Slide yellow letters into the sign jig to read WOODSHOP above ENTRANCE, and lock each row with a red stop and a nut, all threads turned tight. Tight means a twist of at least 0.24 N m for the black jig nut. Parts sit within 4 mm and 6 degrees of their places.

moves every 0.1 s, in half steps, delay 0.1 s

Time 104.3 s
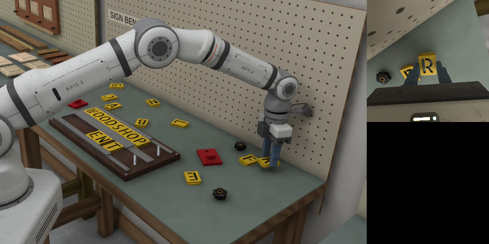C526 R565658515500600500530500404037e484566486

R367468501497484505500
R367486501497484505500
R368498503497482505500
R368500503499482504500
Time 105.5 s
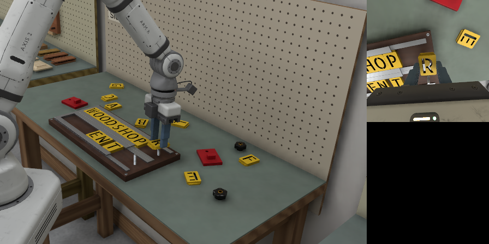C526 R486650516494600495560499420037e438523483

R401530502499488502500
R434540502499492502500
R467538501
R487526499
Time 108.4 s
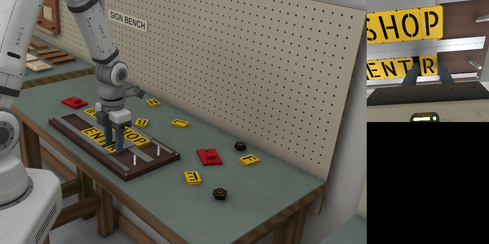C526 R456661525501600500568499427043e427521489

R493478512
R495462533
R491454563501500502505
R487462599
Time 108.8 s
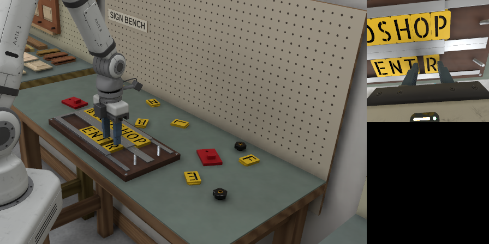C526 R455655530501600500568500427043e424520488

R483482621500502500500
R482496632
R482500634501502502500
R482500632
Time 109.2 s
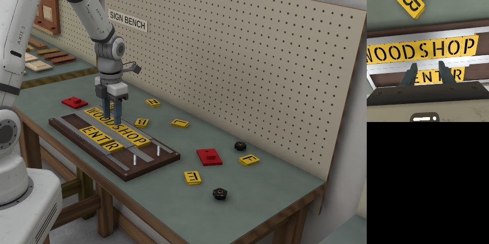C526 R452652554501600500567499426048e422523497

R482500632
R482500632502502499500
R482502632
R482508632
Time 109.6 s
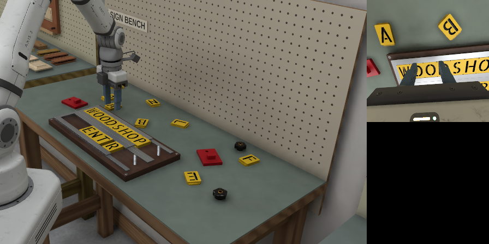C526 R448652581500600500566499425048e422532512

R483518628
R486532610501502502500
R489542586
R494538552
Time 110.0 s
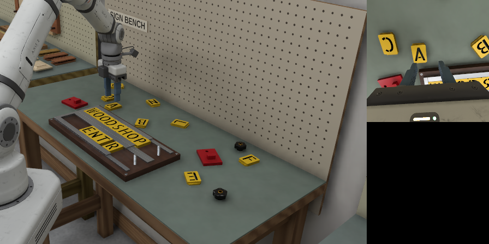C526 R445656605500600499566500425048e422546528

R498524521
R499510502
R502502499502500499500
R500500500
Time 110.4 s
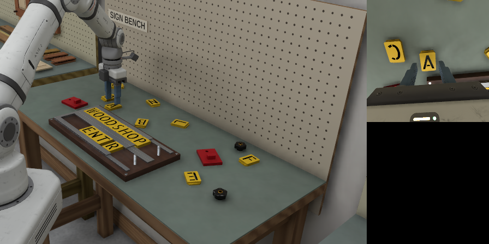C526 R444661609500600500566500425048e422553534

hold
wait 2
R501504498
R501510498
R501520498
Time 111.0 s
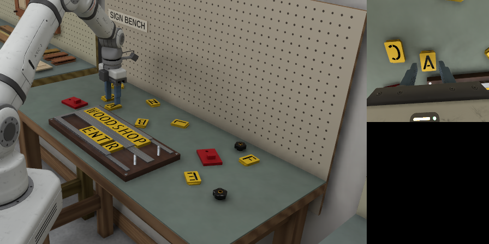C526 R444661610500600500566500425048e422553534

R500526500500500500493
R500524500
R500516500500500500483
hold
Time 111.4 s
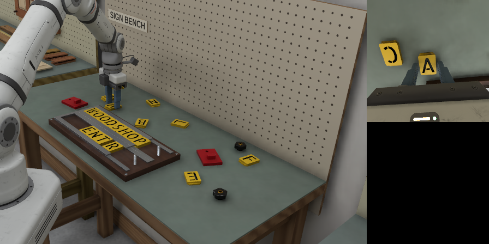C526 R444665609500600500566500424041e423555535

hold
hold
R501504498500500500492
R502496487
R508482469
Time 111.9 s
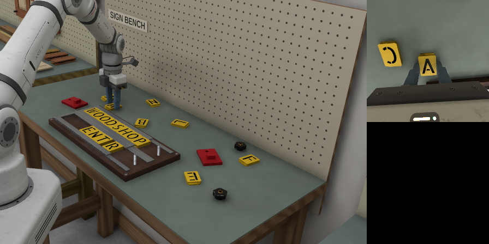C526 R444666609500600500566500424037e423555535

R516454433498498501500
R523430398499498502500
R527428371497500503500
R529442363497500503500
